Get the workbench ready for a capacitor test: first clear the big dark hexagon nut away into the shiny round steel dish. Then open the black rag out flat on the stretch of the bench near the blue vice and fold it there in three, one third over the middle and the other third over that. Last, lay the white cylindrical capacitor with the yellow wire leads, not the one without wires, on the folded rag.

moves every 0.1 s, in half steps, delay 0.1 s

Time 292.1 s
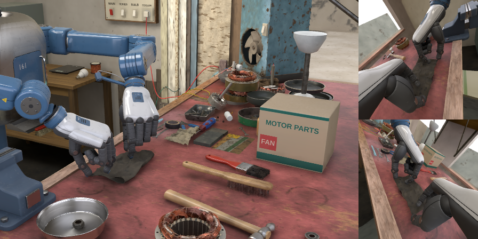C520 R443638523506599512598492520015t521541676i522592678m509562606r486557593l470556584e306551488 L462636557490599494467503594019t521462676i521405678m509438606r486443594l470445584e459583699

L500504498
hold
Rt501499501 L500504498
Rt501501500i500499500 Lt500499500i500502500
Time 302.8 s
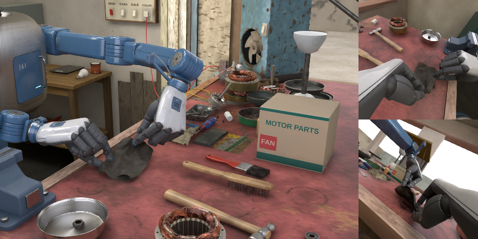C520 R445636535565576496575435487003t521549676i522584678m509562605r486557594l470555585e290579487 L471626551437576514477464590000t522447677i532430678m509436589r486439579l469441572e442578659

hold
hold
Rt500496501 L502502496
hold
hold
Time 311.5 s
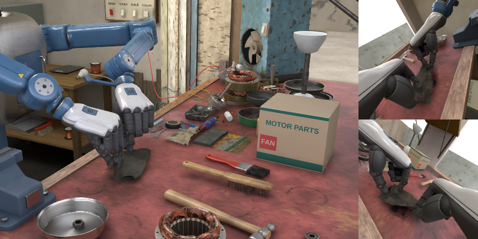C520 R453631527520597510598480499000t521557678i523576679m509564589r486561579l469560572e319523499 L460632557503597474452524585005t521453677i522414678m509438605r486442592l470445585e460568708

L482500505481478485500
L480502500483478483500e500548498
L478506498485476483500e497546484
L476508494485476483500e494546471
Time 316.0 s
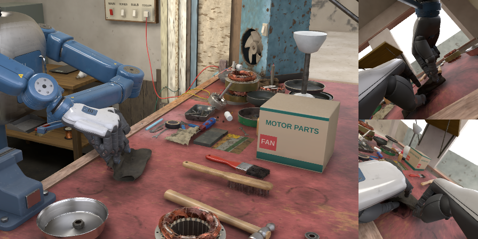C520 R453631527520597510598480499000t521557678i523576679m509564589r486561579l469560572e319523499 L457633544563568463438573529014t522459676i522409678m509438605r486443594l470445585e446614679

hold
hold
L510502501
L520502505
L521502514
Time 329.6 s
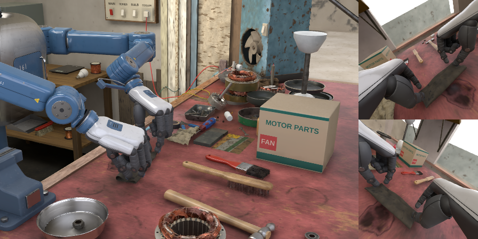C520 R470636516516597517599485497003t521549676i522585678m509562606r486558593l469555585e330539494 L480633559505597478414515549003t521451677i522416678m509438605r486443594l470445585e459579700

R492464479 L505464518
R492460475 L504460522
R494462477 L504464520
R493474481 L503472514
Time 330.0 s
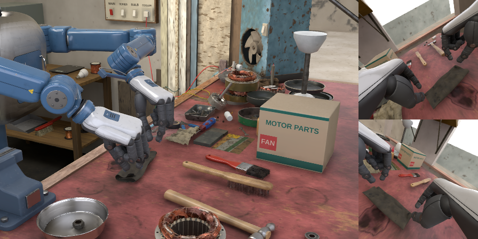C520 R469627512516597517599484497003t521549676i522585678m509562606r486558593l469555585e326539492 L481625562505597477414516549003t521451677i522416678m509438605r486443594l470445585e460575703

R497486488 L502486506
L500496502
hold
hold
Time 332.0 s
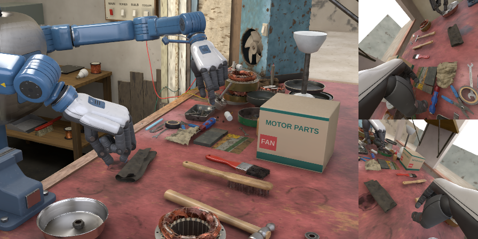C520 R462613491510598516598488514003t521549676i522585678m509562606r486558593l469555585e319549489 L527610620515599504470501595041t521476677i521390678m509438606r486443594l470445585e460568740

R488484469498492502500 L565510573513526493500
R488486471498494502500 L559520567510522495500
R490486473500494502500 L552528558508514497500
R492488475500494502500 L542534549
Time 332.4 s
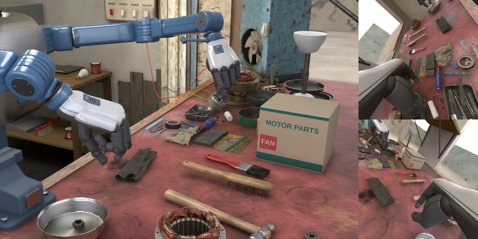C520 R460610485508598516598489519003t521549676i522585678m509562606r486558593l469555585e319550489 L541613636521598508487494599041t521476677i521390678m509438606r486443594l470445585e460570742

R494492479 L531532536
R493496485500498500500 L524526528
R494498494500498500500 L511514513
L502504502
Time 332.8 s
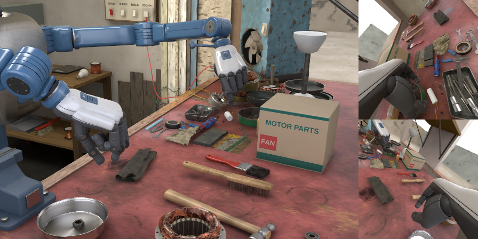C520 R459608481507598516597489521003t521549676i522585678m509562606r486558593l469555585e320550489 L548619644521597509488493599041t521476677i521390678m509438606r486443594l470445585e460574743

hold
hold
R498500498
hold
R496498498 L496496498
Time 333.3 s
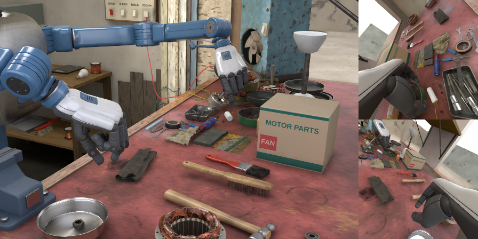C520 R459608481507598516597489522003t521549676i522585678m509562606r486558593l469555585e321550489 L548620644521597510488493599041t521476677i521390678m509438606r486443594l470445585e460575743

hold
hold
hold
L500516506498500498500e496504520
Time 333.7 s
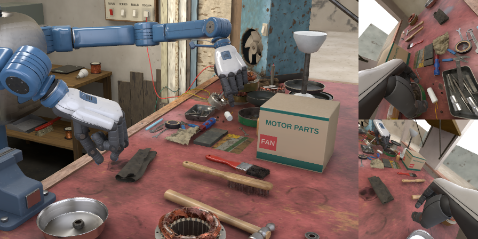C520 R458608481507598516597489522003t521549676i522585678m509562606r486558593l469555585e320550489 L548619644521597510488493599041t521476677i521390678m509438606r486443594l470445585e460575743

L499536512494502498500
L501546514
L501546512496502500500
L500540504
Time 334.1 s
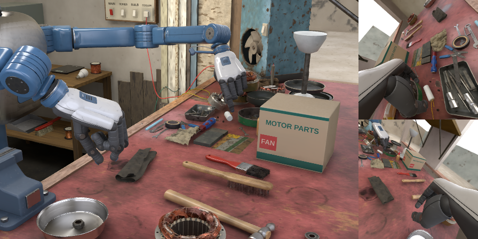C520 R458608481507598516597489522003t521549676i522585678m509562606r486558593l469555585e320549489 L548626646522597507489496599041t521476677i521390678m509438606r486443594l470445585e459578747

L498536500
L496532498
L496528498
L498520500
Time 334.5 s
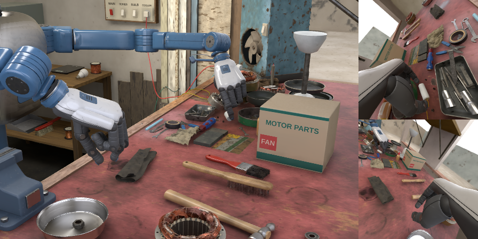C520 R458608481507598516597489522003t521549676i522585678m509562606r486558593l469555585e320549489 L548634646522597506489496599041t521476677i521390678m509438606r486443594l470445585e459582748

hold
L498498500
hold
Lt500496500i500502500
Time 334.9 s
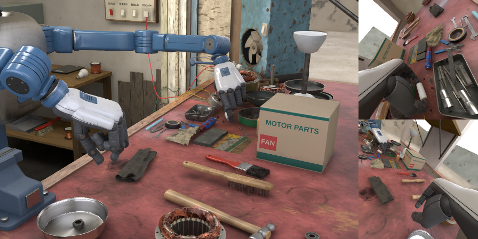C520 R458608481507598516597489522003t521549676i522585678m509562606r486558593l469555585e320549489 L548636646522597506489496599041t521476677i521390678m509438606r486443594l470445585e459584748

L496498498t500492500i500505500
Li500505500
L496498500t500495500i500505500
Lt501500500i500505500
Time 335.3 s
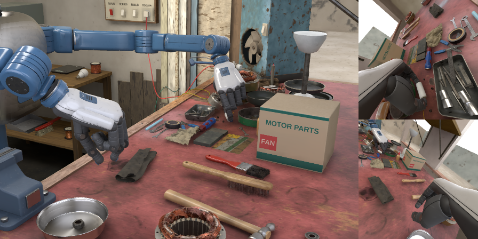C520 R458608481507598516597489522003t521549676i522585678m509562606r486558593l469555585e320549489 L548636646522597506489496599032t521470677i521394678m509438605r486443594l470445585e459584749

Lt501497499m500500499l501500499
Lt501494499i501506499m500500496r500499497l501499497
Lt500492499m500500495r500500496l501500496
Lt500490499i501509499m500500495r500500496l501500496
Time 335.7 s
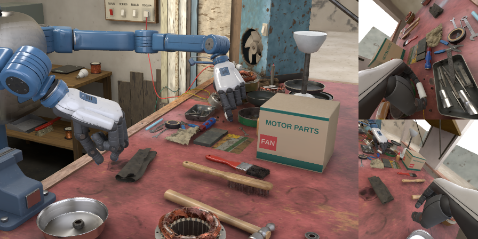C520 R458608481507598516597489522003t521549676i522585678m509562606r486558593l469555585e320549489 L548636646522597506489496599031t521469676i522396678m509438603r486443592l470444583e459584749

Lt500489498i500509498m500500495r500500496l500500496
Lt501489498i501511498m500500496r500500496l501499496
Lt501488498i501512498m500500496r499499496
Lt501487498i501513498m500500496r499499496l501499497
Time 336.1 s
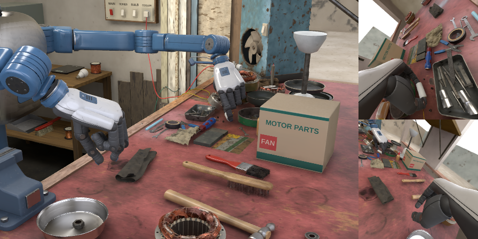C520 R458608481507598516597489522003t521549676i522585678m509562606r486558593l469555585e320549489 L548636646522597506489496599029t521468676i521396678m509438597r486443587l470444578e459584749

Li501513498m500500496r500499496l500499497
Lm500500496r500499496l500499497
L498496498
L498480498m500499497r499498498l500499498
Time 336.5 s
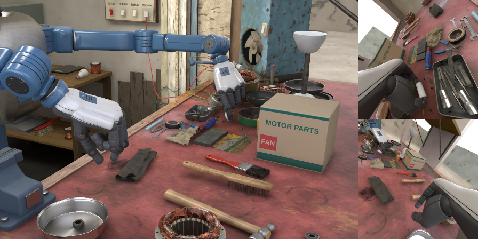C520 R458608481507598516597489522003t521549676i522585678m509562606r486558593l469555585e320549489 L548636646522597506489496599029t521468677i521396678m509438592r486442582l470442574e459584749

L496462498e500480504
L494444494e500470502
L491436489m500499499r500498498l500499499e502470498
Re500498502 L485426481e500466494
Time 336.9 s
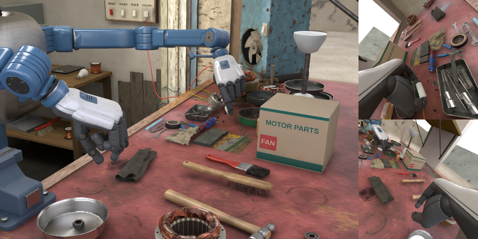C520 R458608481507598516597489522003t521549676i522585678m509562606r486558593l469555585e320549489 L548627646523597506489497599030t521468677i521396678m509437589r486440581l469441573e459580749

R498500498 L478422472e501460490
L465430453500502500500e501464484
L451450434500504500500e504472476
L440476417500506500500
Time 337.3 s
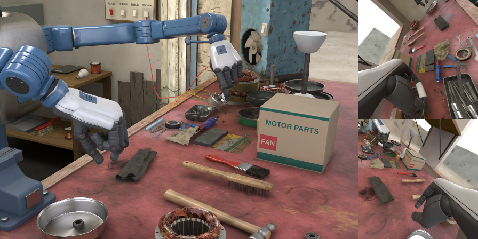C520 R458608481507598516597489522003t521549676i522585678m509562606r486558593l469555585e320549489 L542613638523597505490497599030t521468677i521396678m509436589r486439579l469440572e460572746

L434492413500508500500
L433500409500508500500
L433500409500508500500e503492462
L433500407500508500500
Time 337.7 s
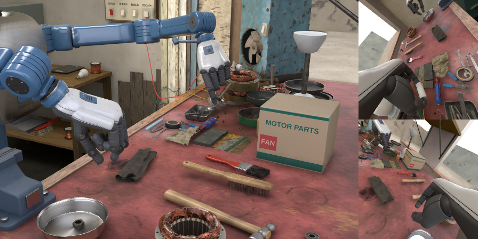C520 R458608481507598516597489522003t521549676i522585678m509562606r486558593l469555585e320549489 L529611620523597504495497600030t521468677i521396678m509436589r486439579l469440572e461571738

L433500409500508500500
L431500409500508500500
L433502409498508500500e502496448
L433502409498508500500e500492444
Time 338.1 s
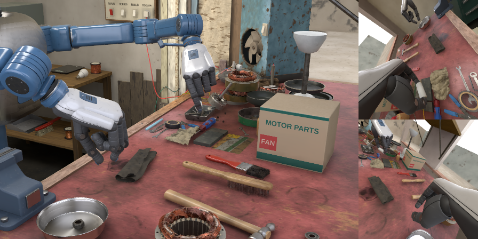C520 R458608481507598516597489522003t521549676i522585678m509562606r486558593l469555585e320549489 L515611601523597504501496600030t521468677i521396678m509436589r486439579l469440572e461569727

L433500409498508500500e498494442
L433502409500508500500e495498439
L433500409500508500500e493498435
L433502409498508500500e491496437
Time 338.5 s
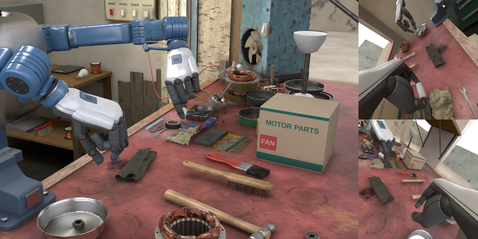C520 R458608481507598516597489522003t521549676i522585678m509562606r486558593l469555585e320549489 L501611582523597503506496600030t521468677i521396678m509436589r486439579l469440572e461567713

L433498409498508500500
L433500411498508500500
L433502409498508500500
L435510409498506498500t500487498i502513498e481498430
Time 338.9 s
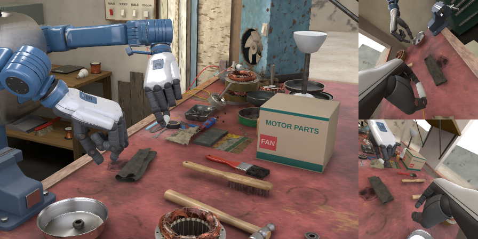C520 R458608481507598516597489522003t521549676i522585678m509562606r486558593l469555585e320549489 L487611562522597501512496599030t521468677i521396678m509436589r486439579l469440572e458567697

L437516411500506498500e477502432
L446524424498506498500e480506440
L455532434498504500500
L464538445
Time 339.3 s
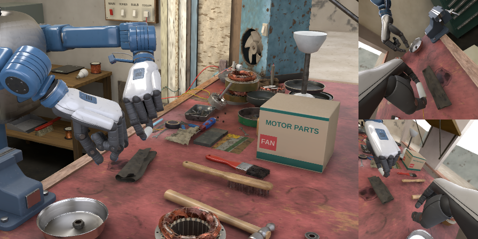C520 R458608481507598516597489522003t521549676i522585678m509562606r486558593l469555585e320548489 L475615545523597500516496599030t521468677i522396678m509436589r486439579l469440572e453567681

L470544452
L475542462
L482534471
L489518483
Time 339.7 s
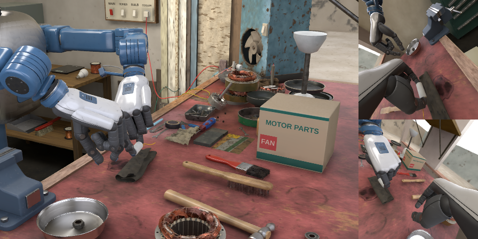C520 R458608481507598516597489522003t521549676i522585678m509562606r486558593l469555585e320548489 L469623536523597500517496599030t520468677i522396678m509436589r486439579l469440572e449571672

L494508494
hold
hold
hold
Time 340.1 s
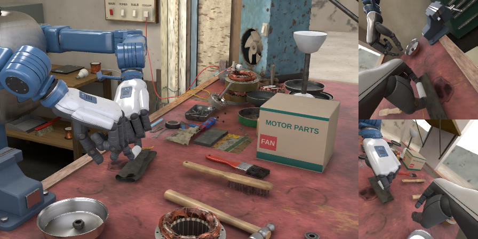C520 R458608481507598516597489522003t521549676i522585678m509562606r486558593l469555585e320548489 L468625535523597499517497599030t520468677i522396678m509436589r486439579l469440572e449573671

hold
L500502498
hold
hold
L498502498
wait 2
L500510498500490500500
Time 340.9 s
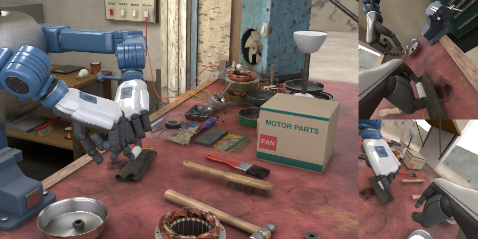C520 R458608481507598516597489522003t521549676i522585678m509562606r486558593l469555585e320548489 L469625535523597499517497599030t520468677i522396678m509436589r486439579l469440572e449573671

L500520496500478500500e500488500
L500526496500474498500
L500526496500476498500
L500522498500484500500
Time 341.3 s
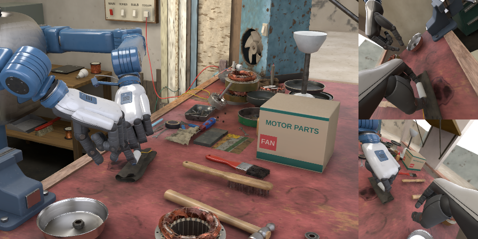C520 R458608481507598516597489522003t521549676i522585678m509562606r486558593l469555585e320549489 L469630535523597503502497600030t520468677i522396678m509436589r486439579l469440572e449572671

L500520498
L500520500
L500518498500502498500
L500512498
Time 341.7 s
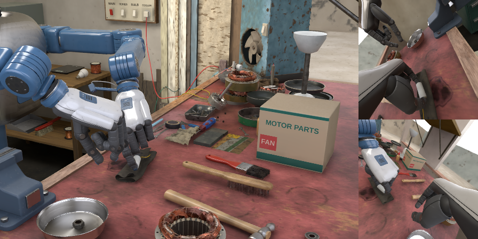C520 R458608481507598516597489522003t521549676i522585678m509562606r486558593l469555585e320549489 L469634535522597504497497600030t520468677i522396678m509436589r486439579l469440572e448573671

hold
hold
Lt502490498i501510498
L498502500t500497500i500503500
Lt500501500i500499500
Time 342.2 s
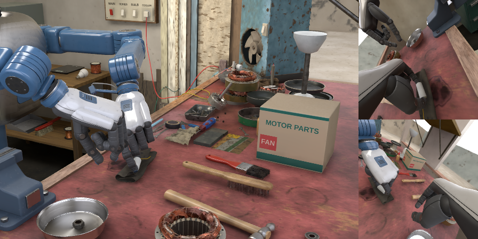C520 R458608481507598516597489522003t521549676i522585678m509562606r486558593l469555585e320549489 L469634534523597504498497600030t521468677i522396678m509436589r486439579l469440572e449573671

hold
Lt500501500i500499500
hold
Lt500503500i500497500
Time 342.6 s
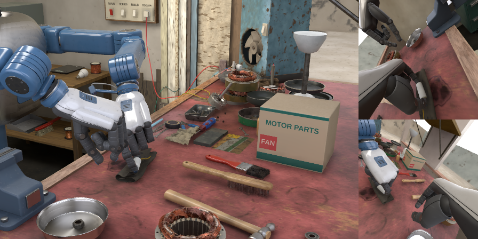C520 R458608481507598516597489522003t521549676i522585678m509562606r486558593l469555585e320549489 L469635535523597504498497600033t521470677i522394678m509436589r486439579l469440572e449574671

Lt500508500i500494500m500501505r500502503l501502503
Lt500510500i500492500m500501508r500502505l500502505
Lt501508500i500495500m500501508r500504507l501503508
Li500498500m500500509r500502508l501502507
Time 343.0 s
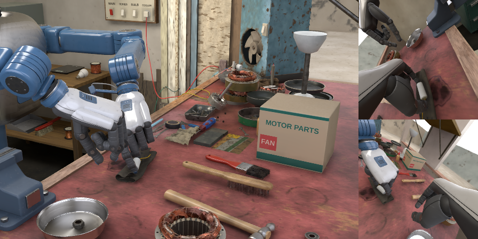C520 R458608481507598516597489522003t521549676i522585678m509562606r486558593l469555585e320549489 L469635535523597504498497600044t520478677i521387678m509438595r486441583l469442576e449574671

Li500501500m500500508r500500506l501500504
Lm500500507r500500506l501500502
Lr500500503l500500502
Lr500500503l500500502
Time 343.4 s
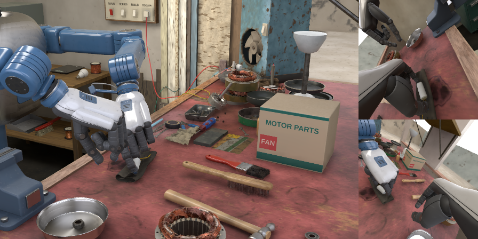C520 R458608481507598516597489522003t521549676i522585678m509562606r486558593l469555585e320549489 L469635535523597504498497600047t521480677i521387678m509438605r486443592l470444582e449574671

Ll500500502
L500500498
L500498498l501501501
L498492498
L498480498
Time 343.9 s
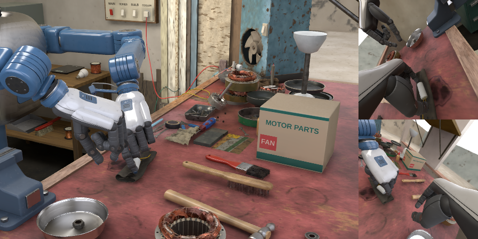C520 R458608481507598516597489522003t521549676i522585678m509562606r486558593l469555585e320549489 L469634535523597504498497600047t521480677i521387678m509438605r486442594l470444584e449573671

L498466498
L500454502e500468502
L500448506
L499446516
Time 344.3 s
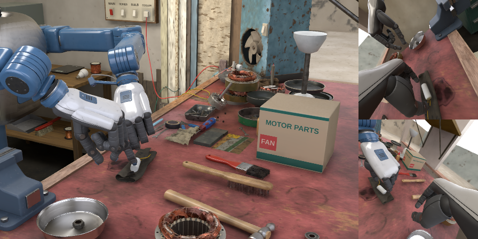C520 R458608481507598516597489522003t521549676i522585678m509562606r486558593l469555585e320549489 L469626535523597504498497600047t521480677i521387678m509438605r486443594l470445584e448570671

L498446528
L498446548
L497448566
L496450578e526466578
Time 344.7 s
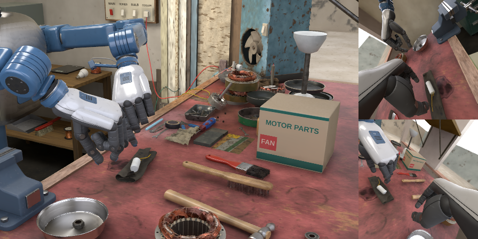C520 R458608481507598516597489522003t521549676i522585678m509562606r486558593l469555585e320549489 L469615543524597503498497600047t521480677i521387678m509438605r486443594l470445584e451563677

L496452578e522466578
L496454576e518472576
L495462570e513476565
L496470554
